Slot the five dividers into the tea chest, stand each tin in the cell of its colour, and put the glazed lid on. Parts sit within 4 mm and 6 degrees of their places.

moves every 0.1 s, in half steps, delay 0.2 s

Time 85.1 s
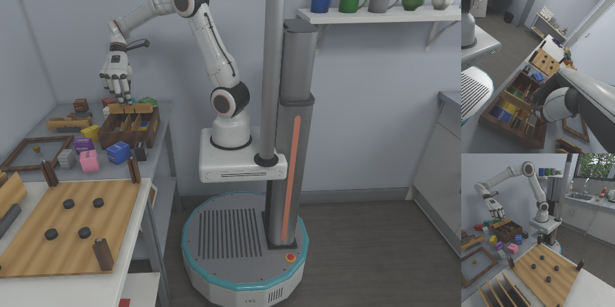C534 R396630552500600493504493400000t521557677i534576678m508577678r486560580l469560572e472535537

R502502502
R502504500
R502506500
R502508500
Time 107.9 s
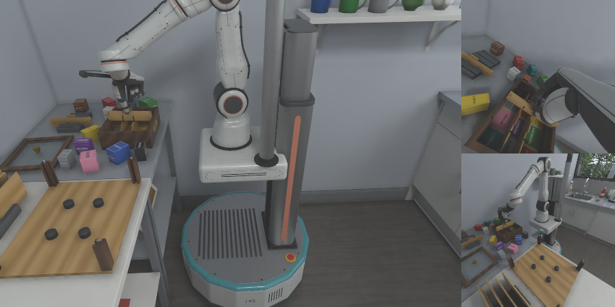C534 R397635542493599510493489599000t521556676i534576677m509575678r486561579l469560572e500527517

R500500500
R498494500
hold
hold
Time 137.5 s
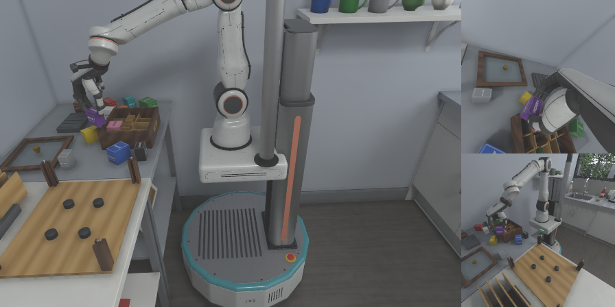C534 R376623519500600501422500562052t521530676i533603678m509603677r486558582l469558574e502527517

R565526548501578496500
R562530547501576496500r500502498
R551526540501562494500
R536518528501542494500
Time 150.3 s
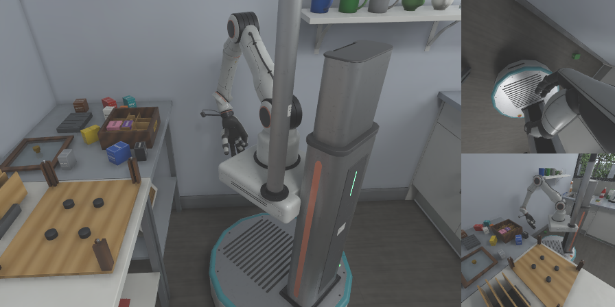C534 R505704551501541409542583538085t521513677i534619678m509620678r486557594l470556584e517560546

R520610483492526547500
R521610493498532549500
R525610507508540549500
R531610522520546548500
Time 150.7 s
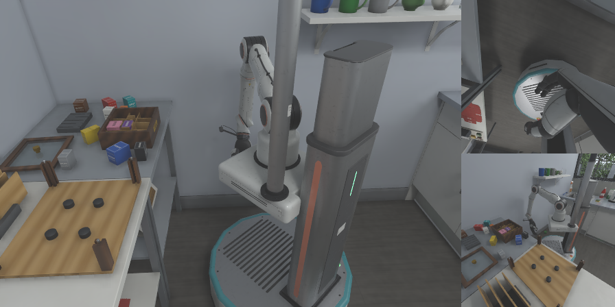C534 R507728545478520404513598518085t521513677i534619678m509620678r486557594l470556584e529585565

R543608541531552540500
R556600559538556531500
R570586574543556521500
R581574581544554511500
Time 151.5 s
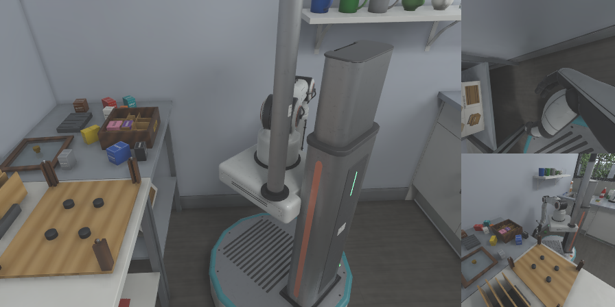C534 R529771571415528455492578562085t521513677i534619678m509620678r486557594l470556584e581627565

R619522566528538484500
R620514557526536483500
R626508553524534481500
R627504544520532481500
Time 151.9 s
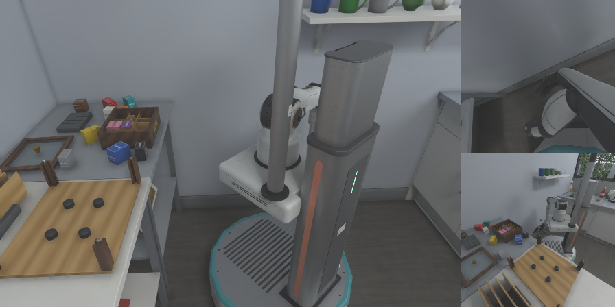C534 R553778587410542488518561577085t521513677i534619678m509620678r486557594l470556584e596632555

R628500538520532481500
R631494532518530480500
R632490524516530480500
R633486519513528478500
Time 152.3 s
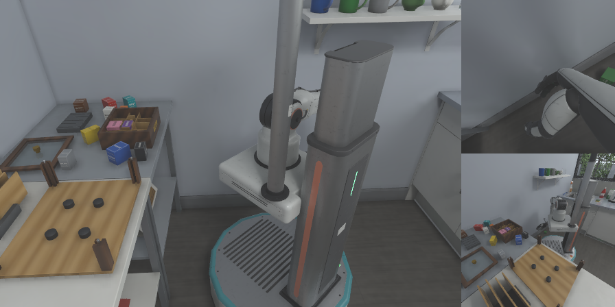C534 R581780597417553516544545578085t521513677i534619678m509620678r486557594l470556584e607633546

R633484513513528478500
R632478510511528478500
R633474501511528478500
R632472495509526479500
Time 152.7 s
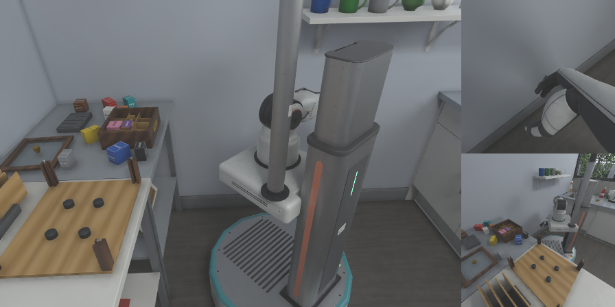C534 R607778602429561535562531572085t521513677i534619678m509620678r486557594l470556584e615632538

R634470489509526479500
R629466488508524481500
R619466483506524481500
R604468481504520483500
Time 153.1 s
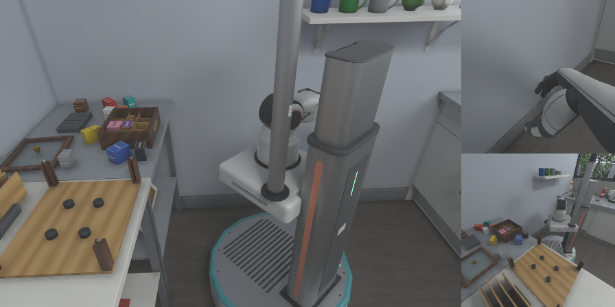C534 R640773601449567554580514559085t521513677i534619678m509620678r486557594l470556584e621630530

R585470483504516485500
R569474485504514487500
R541484489501510492500
R521490493501506496500
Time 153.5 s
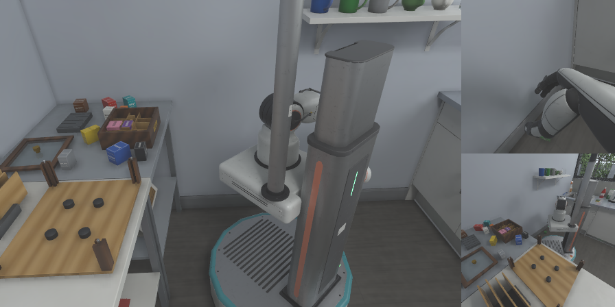C534 R661767598464570562588503548085t521513677i534619678m509620678r486557594l470556584e624628523

R508494499
hold
hold
hold
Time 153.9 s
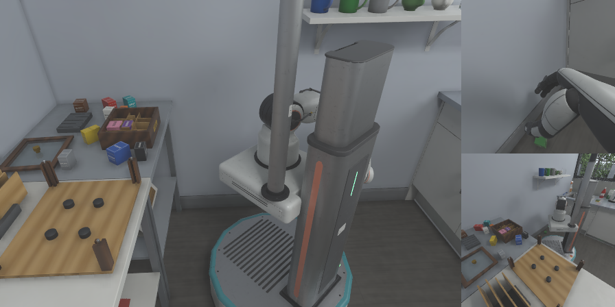C534 R666765596468570564590500544085t521513677i534619678m509620678r486557594l470556584e625627522

hold
hold
R498498500
hold
R498498500
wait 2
R498500500
R498506500e500506500
R498516500
R498524500e500524500
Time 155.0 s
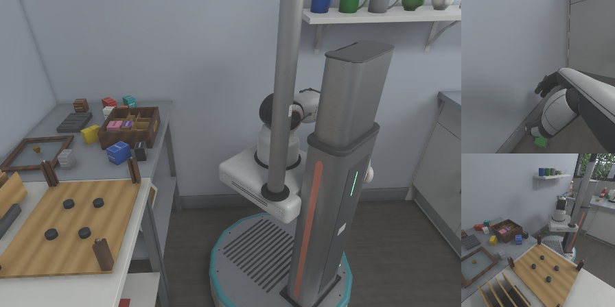C534 R666765596468570564590500544085t521513677i534619678m509620678r486557594l470556584e625627522

R500530500e500532500
R498540498e500540500
R500544500e500546500
R500552500e498554500
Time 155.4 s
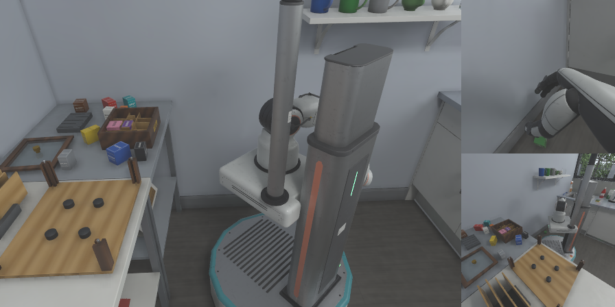C534 R666771596468570564590500544085t521513677i534619678m509620678r486557594l470556584e625632522

R498552500e498554500
R500546500e500548500
R502538500e500540500
R500542500e500542500
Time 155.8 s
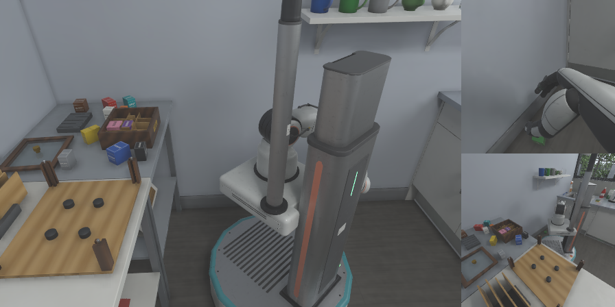C534 R666782596468570564590501544085t521513677i534619678m509620678r486557594l470556584e625644522

R498544500e500544502
R498544500e500544502
R500542500e500542500
R500542500e500544500
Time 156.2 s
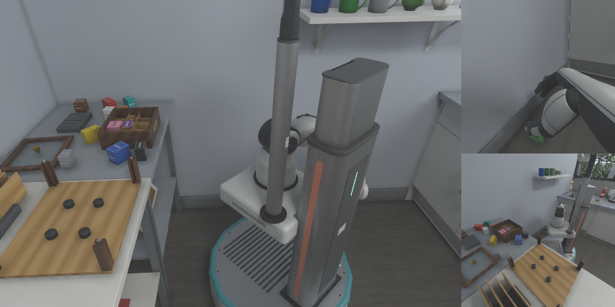C534 R666792596468570564590500544085t521513677i534619678m509620678r486557594l470556584e625654522

R500544500e500544500
R500544500e500544500
R500544500e500544500
R500542500e500542500
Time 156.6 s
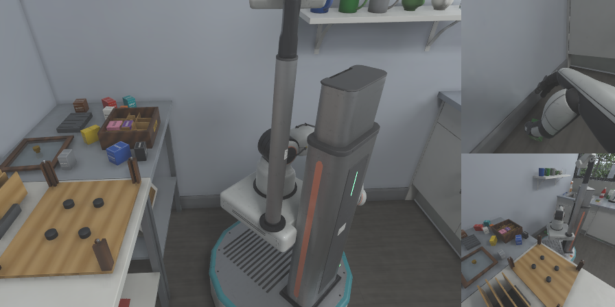C534 R666801596468570564590500544085t521513677i534619678m509620678r486557594l470556584e625663522

R498542500e500542502
R498544500e500544500
R500544500e500546500
R500544500e500546500
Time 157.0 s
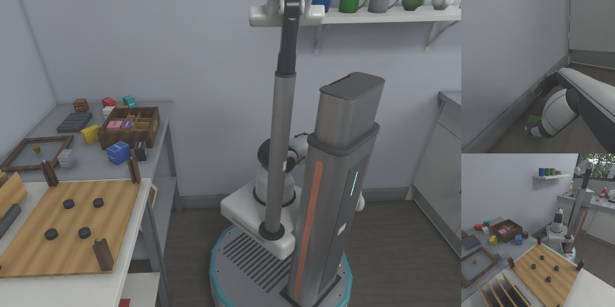C534 R666812596468570564590500544085t521513677i534619678m509620678r486557594l470556584e625673522

R500542500e500542500
R500542500e500542500
R500542500e500544500
R498544500e500544500
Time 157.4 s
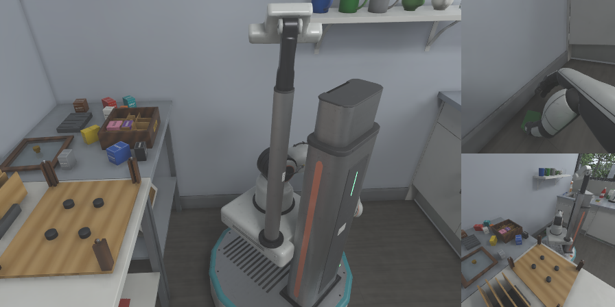C534 R666822596468570564590500544085t521513677i534619678m509620678r486557594l470556584e625683522

R498538500e500540502
R500532500e500532502
R500524500e500524500
R500516498e500516500
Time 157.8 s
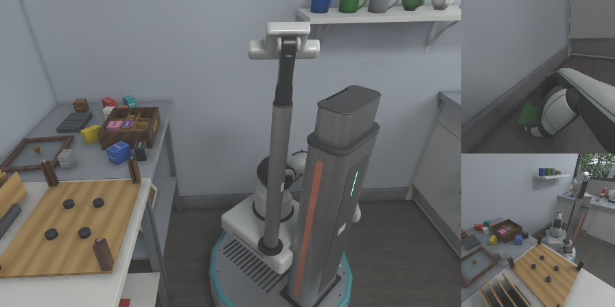C534 R666831596468570564590500544085t521513677i534619678m509620678r486557594l470556584e625693522

hold
hold
hold
hold
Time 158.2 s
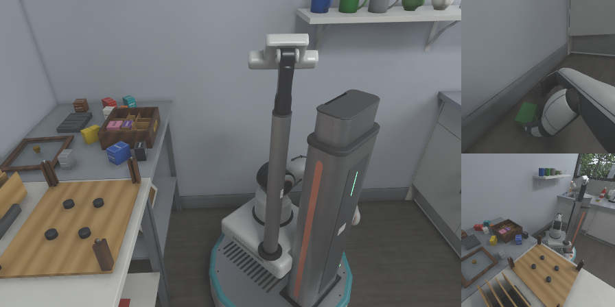C534 R666835596468570564590500544085t521513677i534619678m509620678r486557594l470556584e625697522

R493516507500500498500
R488530516
R484542520
R489544522498502498500
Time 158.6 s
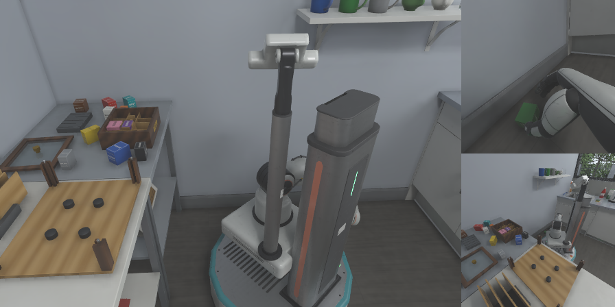C534 R666835596469570564590500544085t521513677i534619678m509620678r486557594l470556584e625698522

R488546520
R490538517
R492528513500502498500
R495518509
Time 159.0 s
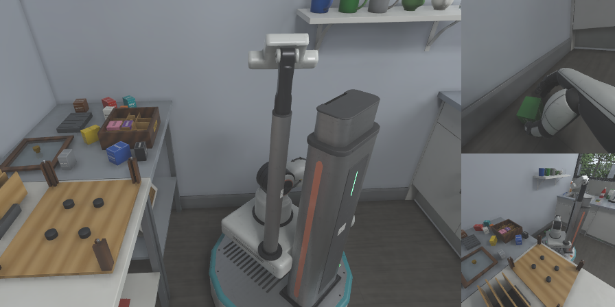C534 R663845601469571563590500544085t521513677i534619678m509620678r486557594l470556584e621707525

R497510504
hold
hold
Rt500505500i500497500m500497500
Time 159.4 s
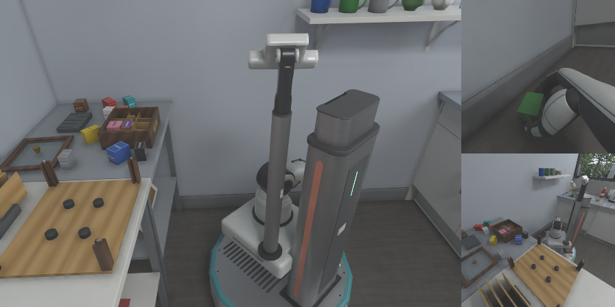C534 R661851604469571563590500544085t521513677i534619678m509620678r486557594l470556584e619713526

Rt500511500i500492500m500492500
Rt500514500i500488500m500488500
Ri500489500m500488500
Rt500503500i500498500m500499500r500500499l500500499
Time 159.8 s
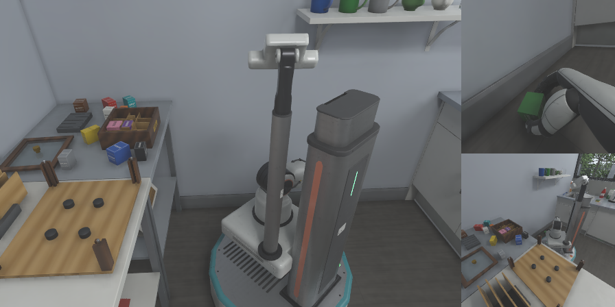C534 R661851604470571563590500543077t521518677i534616678m509616678r486557594l470556584e619713526

Rt501512498i499497499m500497498r500500496l500500497
R500498500t501522496i499493498m500494497l501500496
Ri499491499m500491498r500500496l501501496
Rt502521497i499487499m500488498r500500496l501501496
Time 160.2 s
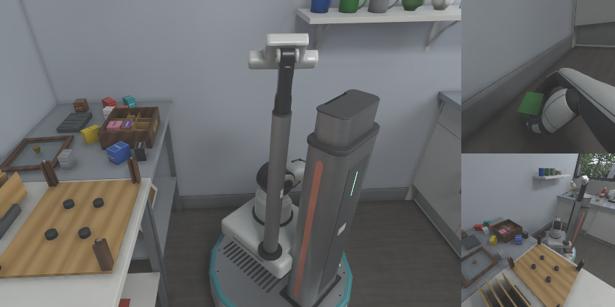C534 R661851604470571563590500543065t521525677i533611678m509611678r486557591l470556582e619713526

Rr500500496
Rt502521496r500501496l500501497
Rt502522496r500501496l500501497
hold
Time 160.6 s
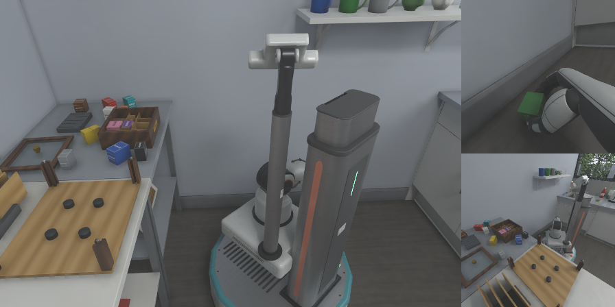C534 R662851604470571563590500543064t521525677i533610678m509610678r486557586l470557578e619713526

Rm499489498r500501496l500501497
hold
hold
Rr499502498l500501499
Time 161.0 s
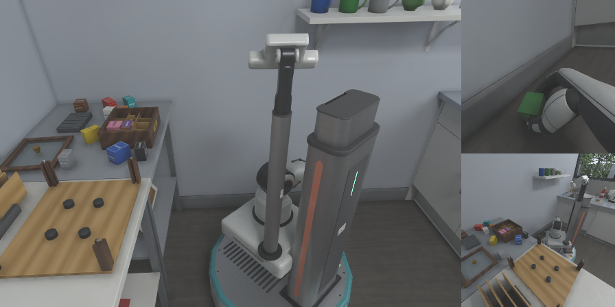C534 R662851604470571563590500543063t521525677i533610678m509610678r486558582l470558574e619713526

R500496500
R500490500e500492500
R500482500e498484500
R500474500e498476500
R500466500e500466500
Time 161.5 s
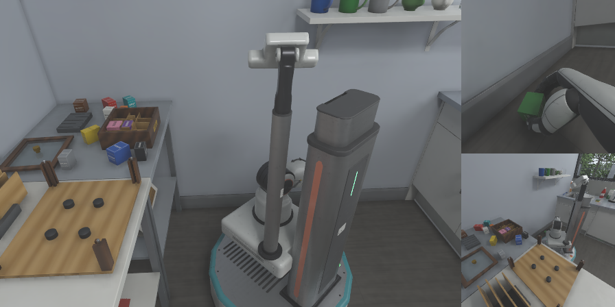C534 R662849604470571563590499543063t521525677i533610678m509610678r486560580l469560573e619712526

R500458500e502458502
R500454500e502454502
R500456500e502456500
R500464500e500466500
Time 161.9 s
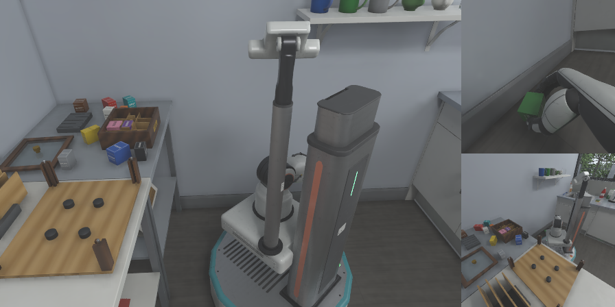C534 R662842604470571563590499543063t521525677i533610678m509610678r486560580l469560573e620705527

R500468500e500470498
R500466500e500470498
R500462500e500464500
R500464500e500466500
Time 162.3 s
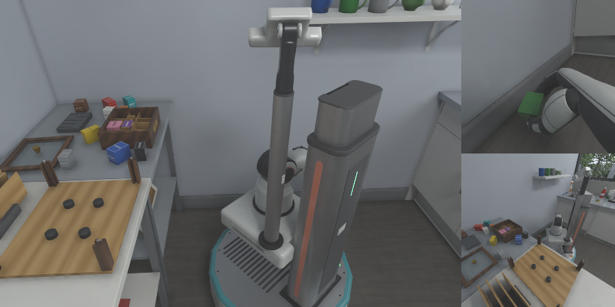C534 R662835604470571563590500543063t521525677i533610678m509610678r486560580l469560573e620696527

R498468498e498470500
R498464500e498466500
R500460500e500462500
R500464500e500466500
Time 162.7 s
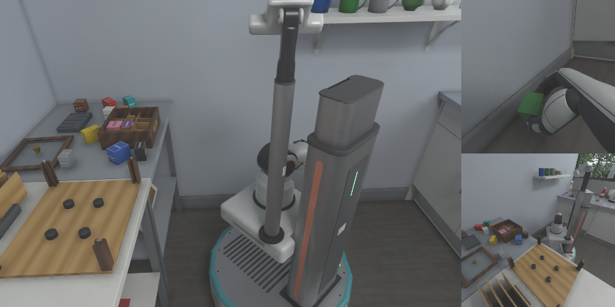C534 R661826604470571563590500543063t521525677i533610678m509610678r486560580l469560573e620689527

R500468498e498470498
R500462500e498464498
R500454500e500458500
R500454500e500454502
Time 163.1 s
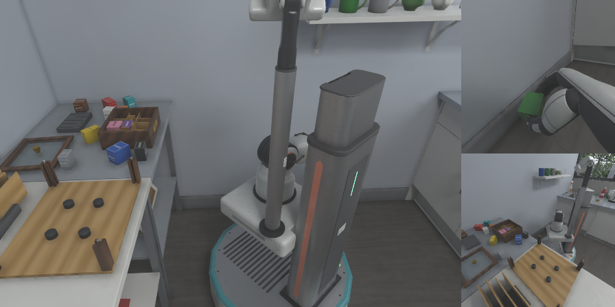C534 R662819604470571563590500543063t521525677i533610678m509610678r486560580l469560573e620681527

R500460500e500462500
R498464500e500466500
R498466500e498468500
R500460500e500462500
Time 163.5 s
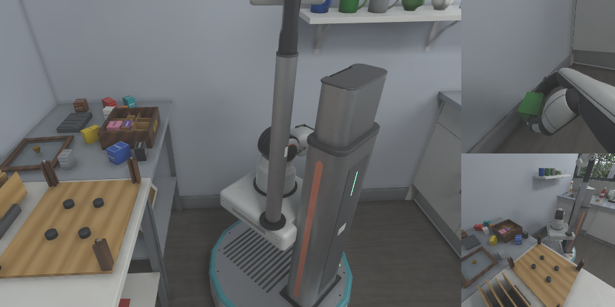C534 R662810604470571563590500543063t521525677i533610678m509610678r486560580l469560573e620672527

R500460500e500462500
R500462500e500464500
R500464500e500466500
R500468500e498470498
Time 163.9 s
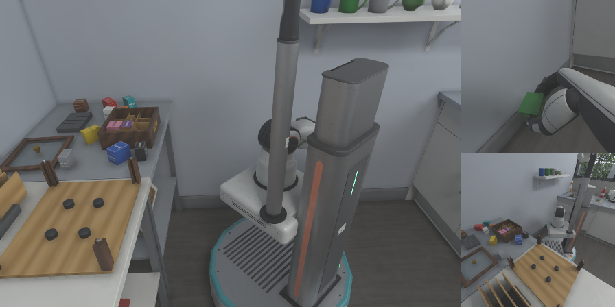C534 R662803604470571563590499543063t521525677i533610678m509610678r486560580l469560573e620664527

R500464500e498466498
R498458498t501522496r500501499e500460500
R500456500e500458500
R500460500e500462500
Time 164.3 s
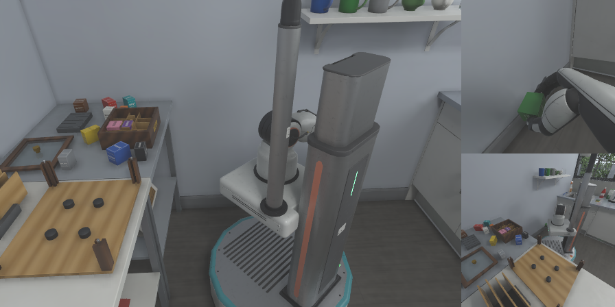C534 R662795604470571563590500544063t521525677i533610678m509610678r486560580l469560573e620657527

R498462500e500464500
R498464500e500466500
R500466500e498468500
R500472500e496474497
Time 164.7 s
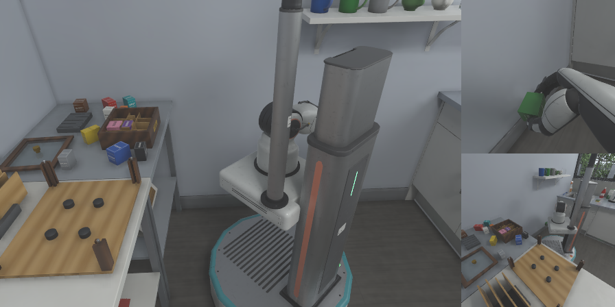C534 R662787604470571563590500543063t521525677i533610678m509610678r486561579l469560573e620648527

R500480498e496484497
hold
hold
hold
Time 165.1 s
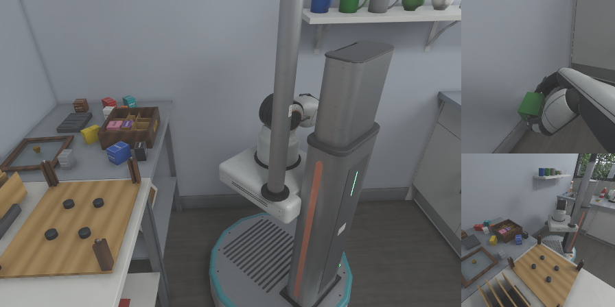C534 R662781604470571563590500544063t521525677i533610678m509610678r486561579l469560573e619643526

hold
hold
R490500501498498500500
R478504503498496502500
R458510503497494506500
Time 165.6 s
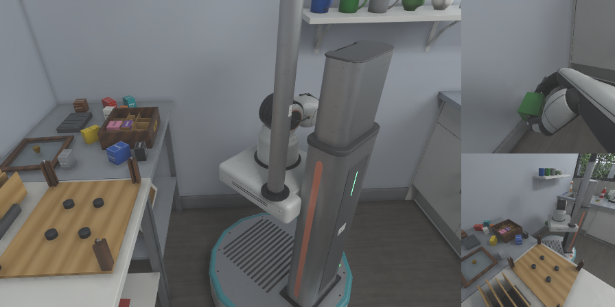C534 R662781604470571563590500543063t521525677i533610678m509610678r486561579l469560573e619643526

R438518502495490509500
R416524503494484513500
R400528503492480515500
R383528499490478517500
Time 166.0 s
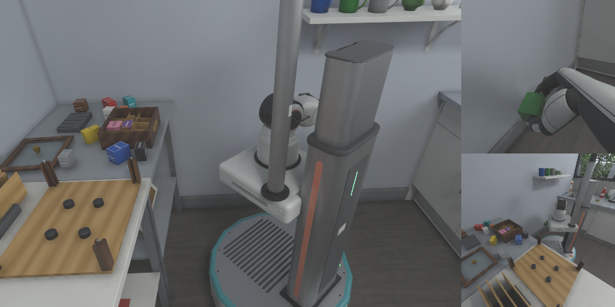C534 R650785604462572559587506549063t521525677i533610678m509610678r486561579l469560573e618643528

R372526496488476518500
R372522492486474518500
R372516490486472520500
R369510486486472520500
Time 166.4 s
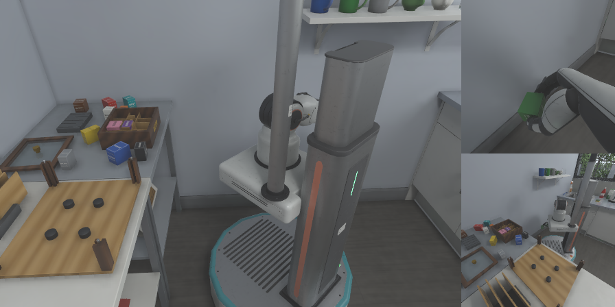C534 R624791603444570545576521562063t521525677i533610678m509610678r486561579l469560573e614643534

R369506484486472518500
R372500480486470518500
R372496476486468518500
R371490470486466516500
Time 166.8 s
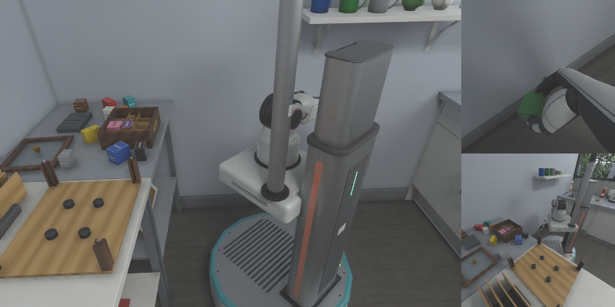C534 R594793599428565524558537572063t521525677i533610678m509610678r486561579l469560573e609641541

R371484466484466516500
R376476463482464514500
R376470459482462514500
R379464455481460512500
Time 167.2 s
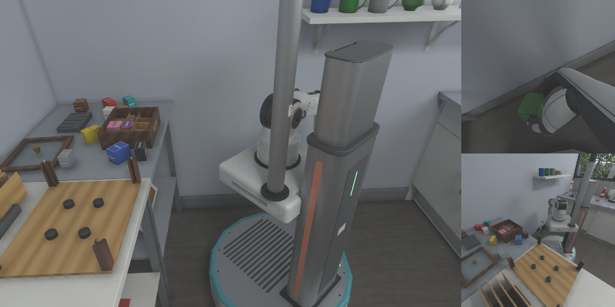C534 R566791591418557498534552578063t521525677i533610678m509610678r486561579l469560573e601638550

R383458450479458511500
R387446448479454509500
R392440445479452507500
R398430442476448503500
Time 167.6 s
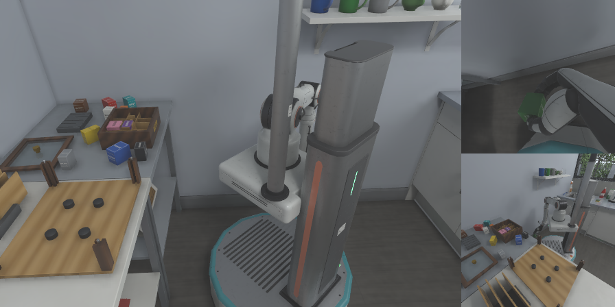C534 R539783579420549465507565575063t521525677i533610678m509610678r486561579l469560573e588631561

R406420441476446499500
R414408442477442493500
R420398442478440489500
R431388448482438482500
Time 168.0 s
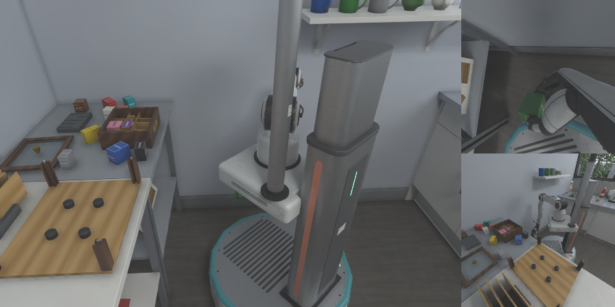C534 R519767564441540430481577560063t521525677i533610678m509610678r486561579l469560573e567618570

R442380455485436476500
R453370466492436471500
R465368476500440468500
R472368489508446465500
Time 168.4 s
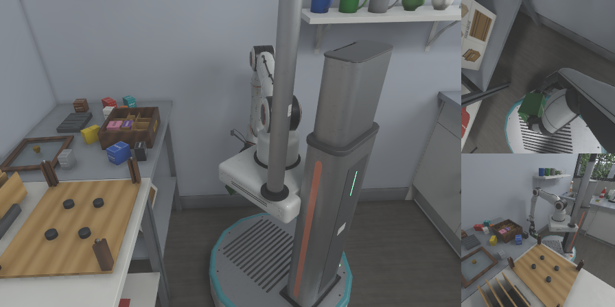C534 R508742552485537408472588540063t521525677i533610678m509610678r486561579l469560573e539595570

R480368501514450464500
R487370510522454467500
R490372519528460468500
R493370527532464470500
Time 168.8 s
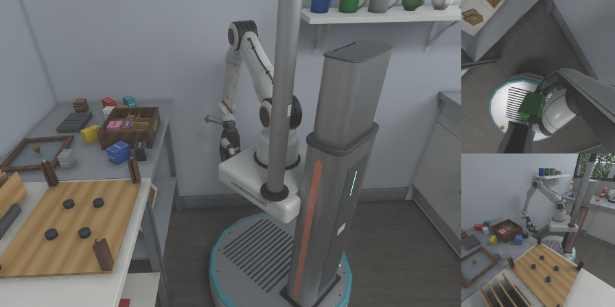C534 R505715551530543415482590540063t521525677i533610678m509610678r486561579l469560573e517568553

R498368534537468473500
R503366540544472478500
R506366544548476482500
R508366547548480484500
